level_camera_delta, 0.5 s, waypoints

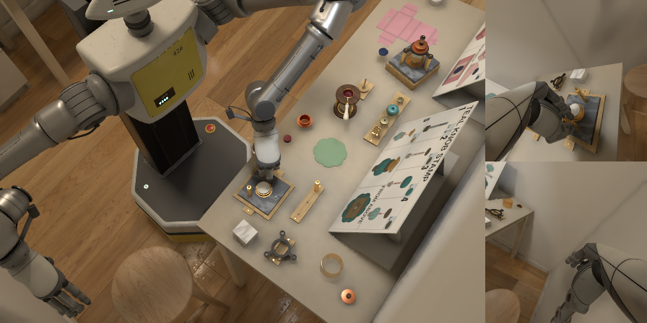R -488 1058 222, 0 100 0, 71 0 -70, 104, tips 9 -10 133, 25 112 135, 7 113 135, -11 113 131. L -36 1231 581, 1 100 0, -16 0 99, 4, tips 17 -39 134, 25 -59 135, 7 -59 135, -11 -46 60. Base. Camera 1301, -7 89 44, 100 8 0

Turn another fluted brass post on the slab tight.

R500500499 L501500499500481501509t499506500i500493500m500493500r500500500 B500500500
